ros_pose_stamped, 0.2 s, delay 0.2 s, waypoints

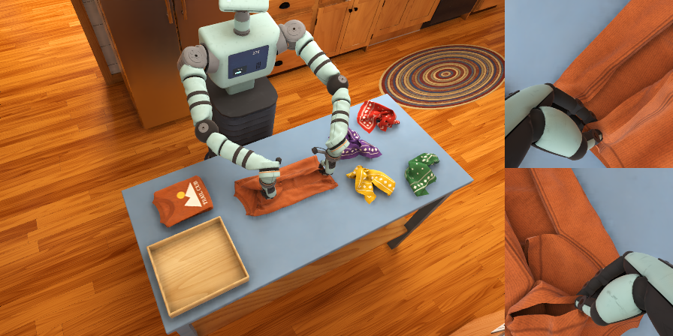R 553 -138 889, -60 -12 -79, 77 16 -61, 0, tips 15 39 102, 16 47 105, 3 41 102. L 553 143 885, -61 0 -79, -79 0 61, 0, tips 14 -38 101, 18 -48 105, 3 -45 103. Base. Camera 1168 -522 2098, -50 27 -82, 43 90 3
right_pose: {position: {x: 0.5530, y: -0.1384, z: 0.8887}, orientation: {x: -0.596, y: -0.735, z: 0.251, w: 0.205}}
right_gripper: {position: 0.0000}
right_thumb: {thumb_x: 0.0147, thumb_y: 0.0392, thumb_z: 0.1018}
right_index: {index_x: 0.0162, index_y: 0.0473, index_z: 0.1053}
right_middle: {middle_x: 0.0034, middle_y: 0.0414, middle_z: 0.1024}
left_pose: {position: {x: 0.5527, y: 0.1433, z: 0.8854}, orientation: {x: 0.670, y: -0.668, z: -0.230, w: 0.229}}
left_gripper: {position: 0.0000}
left_thumb: {thumb_x: 0.0138, thumb_y: -0.0382, thumb_z: 0.1015}
left_index: {index_x: 0.0181, index_y: -0.0485, index_z: 0.1047}
left_middle: {middle_x: 0.0034, middle_y: -0.0446, middle_z: 0.1027}
base: {forward: 0.0000, left: 0.0000, turn_left: 0.000}

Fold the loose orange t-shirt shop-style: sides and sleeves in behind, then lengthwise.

right_pose: {position: {x: 0.5601, y: -0.1373, z: 0.8867}, orientation: {x: -0.600, y: -0.735, z: 0.245, w: 0.198}}
right_thumb: {thumb_x: 0.0157, thumb_y: 0.0579, thumb_z: 0.0916}
right_index: {index_x: 0.0165, index_y: 0.0291, index_z: 0.0970}
right_middle: {middle_x: 0.0038, middle_y: 0.0376, middle_z: 0.1005}
left_pose: {position: {x: 0.5580, y: 0.1452, z: 0.8834}, orientation: {x: 0.667, y: -0.671, z: -0.229, w: 0.229}}
left_thumb: {thumb_x: 0.0164, thumb_y: -0.0566, thumb_z: 0.0916}
left_index: {index_x: 0.0165, index_y: -0.0319, index_z: 0.0972}
left_middle: {middle_x: 0.0038, middle_y: -0.0414, middle_z: 0.1011}
base: {forward: -0.0001, left: 0.0000, turn_left: 0.000}
